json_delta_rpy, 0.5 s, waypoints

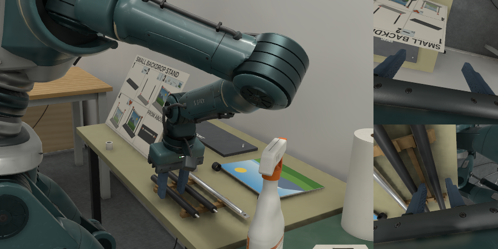R 254 -143 25, 0 24 -97, -100 1 0, 37. L 428 412 305, 0 0 -100, 0 100 0, 110. Base. Camera -161 -911 465, 48 82 -31, 86 -50 2

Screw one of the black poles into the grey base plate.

{"right": {"position": {"x": 0.6, "y": 1.4, "z": -6.4}, "rotation": {"roll": 0.1, "pitch": 0.0, "yaw": 0.0}, "grip": 0.00}, "left": {"position": {"x": 0.0, "y": 0.1, "z": -0.2}}, "base": {"forward": -0.2, "left": 0.0, "turn_left": 0.0}}
